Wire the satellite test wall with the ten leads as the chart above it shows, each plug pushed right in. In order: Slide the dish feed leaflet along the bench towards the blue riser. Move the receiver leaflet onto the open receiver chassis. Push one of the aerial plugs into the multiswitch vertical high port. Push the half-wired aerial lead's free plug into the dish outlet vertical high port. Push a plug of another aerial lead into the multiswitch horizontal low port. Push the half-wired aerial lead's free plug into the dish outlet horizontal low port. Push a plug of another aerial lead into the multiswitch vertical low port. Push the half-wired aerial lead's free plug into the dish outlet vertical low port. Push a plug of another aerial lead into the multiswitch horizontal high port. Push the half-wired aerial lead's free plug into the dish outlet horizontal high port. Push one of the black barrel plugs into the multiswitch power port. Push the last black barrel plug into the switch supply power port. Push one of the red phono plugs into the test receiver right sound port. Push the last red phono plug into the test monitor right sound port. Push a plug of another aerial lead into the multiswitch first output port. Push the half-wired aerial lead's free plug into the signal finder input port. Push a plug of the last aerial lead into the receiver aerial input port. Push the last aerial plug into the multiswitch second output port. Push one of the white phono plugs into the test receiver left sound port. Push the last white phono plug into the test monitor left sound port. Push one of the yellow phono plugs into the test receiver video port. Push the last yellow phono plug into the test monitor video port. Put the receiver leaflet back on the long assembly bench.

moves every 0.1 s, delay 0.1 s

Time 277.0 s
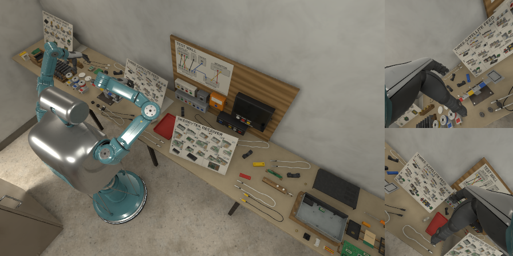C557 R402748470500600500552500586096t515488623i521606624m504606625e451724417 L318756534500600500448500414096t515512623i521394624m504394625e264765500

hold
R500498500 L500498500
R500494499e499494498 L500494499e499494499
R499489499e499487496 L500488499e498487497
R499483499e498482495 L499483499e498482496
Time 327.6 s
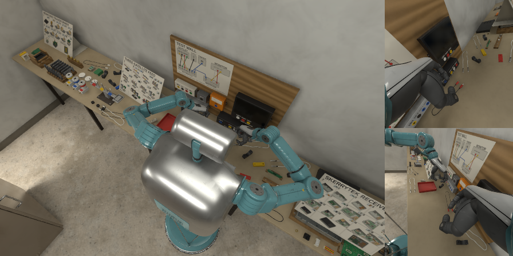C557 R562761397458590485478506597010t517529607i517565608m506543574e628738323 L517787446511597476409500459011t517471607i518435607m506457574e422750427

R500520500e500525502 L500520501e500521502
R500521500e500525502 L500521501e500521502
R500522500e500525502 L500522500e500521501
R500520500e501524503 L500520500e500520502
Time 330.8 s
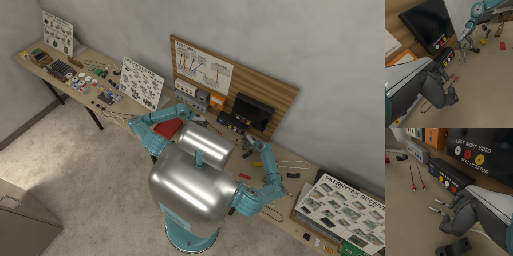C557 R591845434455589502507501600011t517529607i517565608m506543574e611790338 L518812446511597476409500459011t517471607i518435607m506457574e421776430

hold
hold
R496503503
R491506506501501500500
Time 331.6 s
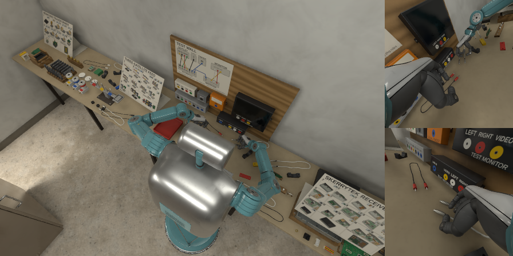C557 R584851439455589504508500600011t517529607i517565608m506543574e607792342 L517812446511597476409500459011t517471607i518435607m506457574e421776430

R496513499
R498509495
R500506494
R500504495
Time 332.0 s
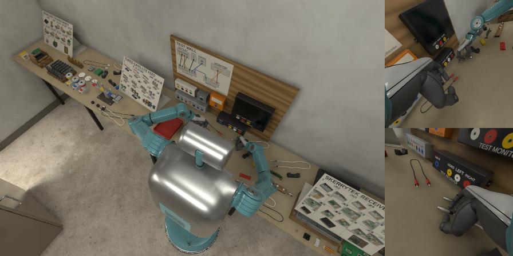C557 R582856439455589504508500600011t517529607i517565608m506543574e603794344 L518812446511597476409500459011t517471607i518435607m506457574e421776430

hold
R500501500
hold
R500500500
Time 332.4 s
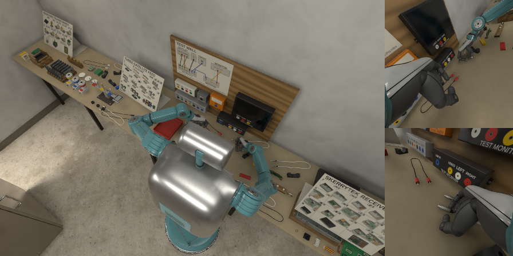C557 R582857438455589504508500600011t517529607i517565608m506543574e603795343 L517812446511597476409500459011t517471607i518435607m506457574e421776430

hold
R500501500
hold
R500501500
R500502500
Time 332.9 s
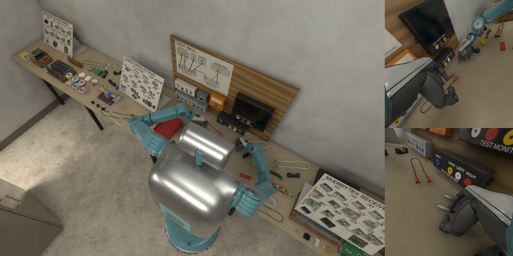C557 R582857438455589504508500600011t517529607i517565608m506543574e603795343 L517812446511597476409500459011t517471607i518435607m506457574e421776430

R500503500
R500500500
hold
hold
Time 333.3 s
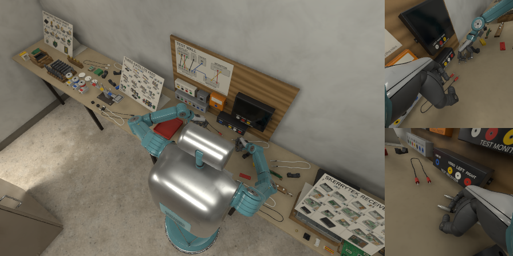C557 R582857438455589504508500600011t518529607i517565608m506543574e603795343 L517812446511597476409500459011t517471607i518435607m506457574e421776430

hold
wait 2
R499500500500500501500t500502500i500498500
R499501500t500505500i501495500
hold
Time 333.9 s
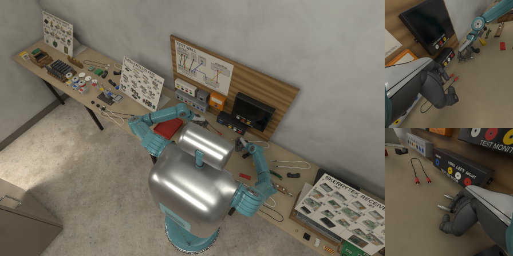C557 R582857438454589504508500600009t518530607i518564608m506543574e603795343 L517812446511597476409500459011t517471607i518435607m506457574e421776430

Ri501495500
Ri500495500
Rt499502500i500495500
Ri500495500
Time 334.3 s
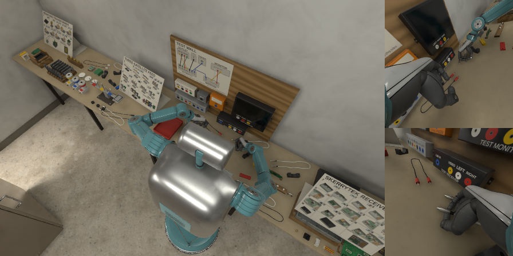C557 R582857438454589504508500600002t518534607i518558608m506543574e603795343 L517812446511597476409500459011t517471607i518435607m506457574e421776430

Rt500502498i501497498
Rt501509494i502491494m500500497
Rt502516490i503485489
Rt501513493i502488493m500500497
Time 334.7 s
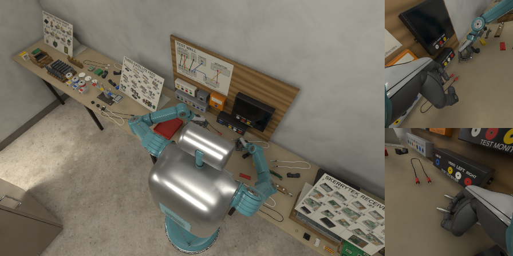C557 R582857438454589504508500600000t518535605i519556607m506543573e603795343 L517812446511597476409500459011t517471607i518435607m506457574e421776430

Rt501510496i502490496m500500497
Rt500508497i500492497m500500497
R500497500i499492496m500500497
R500494499m500500497
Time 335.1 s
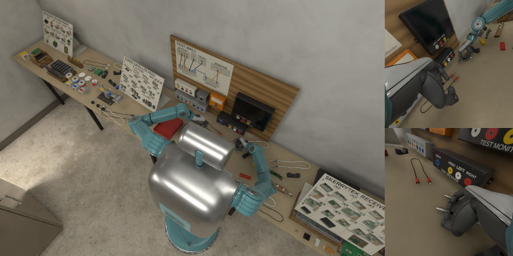C557 R582857438454589504508500600000t518535606i520556608m506544569e603795343 L517812446511597476409500459011t517471607i518435607m506457574e421776430

R500487499501500500500
R501478498502500502500t502508496m500500497
R503464496505499505500
R506452493508499507500
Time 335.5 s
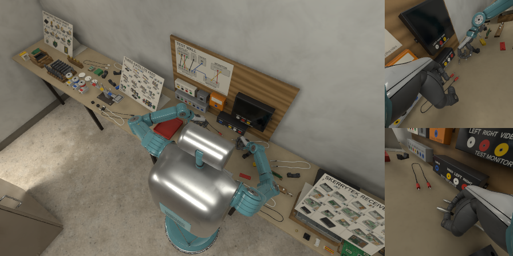C557 R582849437453588506508498600000t518535606i519556608m506544566e606794340 L517812446511597476409500459011t517471607i518435607m506457574e421776430

R509444491508498510500t501509495i502492495m500501498
R511438491507498513500t501511494i502490494
R514435493504499514500t501513492i502488492
R515435495500499513500t502515491i503486491
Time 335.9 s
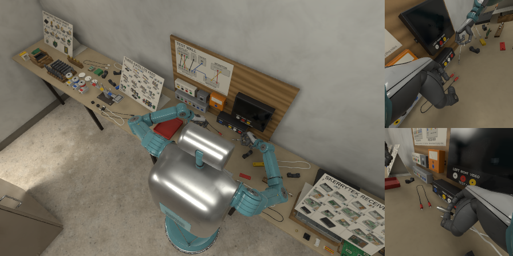C557 R586824434440579514508488599000t518535606i519555608m506545563e614791332 L518812446511597476409500459011t517471607i518435607m506457574e421776430

R512435497498499513500t502517490i503485490e517478502
R508435497499499513500t502518489i503483488e515478503
R503434496500499513500e512481504
R500433496500499513500t502516491i504485490m500501499e510483505
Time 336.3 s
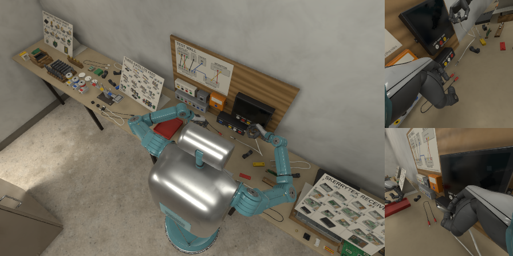C557 R590792432424564513509491599000t519535606i519555608m506545563e622780331 L517812446511597476409500459011t517471607i518435607m506457574e421776430

R497433497501498513500t501514492i503486491e509483508
R496434498501498512500t502516491i504485490e507482509
R495434499501499511500t502518489i504483488e506480512
R494433499501499510500t502517490i504485489e505478514
